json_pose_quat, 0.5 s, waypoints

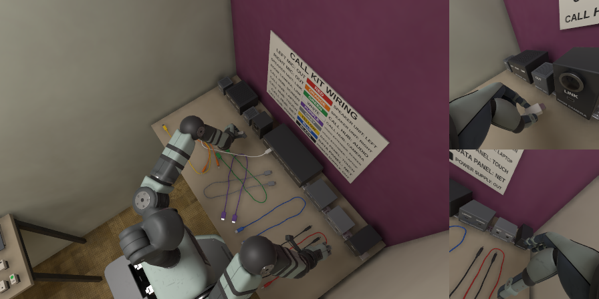R 484 -215 208, 7 20 -98, 94 -34 0, 81, tips 13 -10 103, 18 89 104, 3 90 105, -11 90 102. L 564 423 70, 48 -12 -87, -24 -97 0, 6, tips 14 -25 104, 13 -50 105, 6 -38 53, -9 -36 47. Base. Camera 222 -199 1411, 16 39 -91, 84 -54 -9
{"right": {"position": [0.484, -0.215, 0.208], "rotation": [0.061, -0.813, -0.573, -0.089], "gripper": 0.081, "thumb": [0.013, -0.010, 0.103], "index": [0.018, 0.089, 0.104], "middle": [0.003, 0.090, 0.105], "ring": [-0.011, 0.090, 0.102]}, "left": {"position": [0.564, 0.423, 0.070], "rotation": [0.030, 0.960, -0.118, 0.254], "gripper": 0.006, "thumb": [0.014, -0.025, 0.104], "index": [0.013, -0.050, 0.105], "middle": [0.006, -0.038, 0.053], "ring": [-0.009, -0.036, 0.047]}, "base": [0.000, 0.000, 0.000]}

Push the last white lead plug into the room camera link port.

{"left": {"position": [0.550, 0.388, 0.056], "rotation": [-0.015, 0.966, 0.034, 0.257], "gripper": 0.000, "thumb": [0.015, -0.044, 0.097], "index": [0.017, -0.030, 0.096], "ring": [-0.009, -0.035, 0.048]}, "base": [0.000, 0.000, -0.001]}
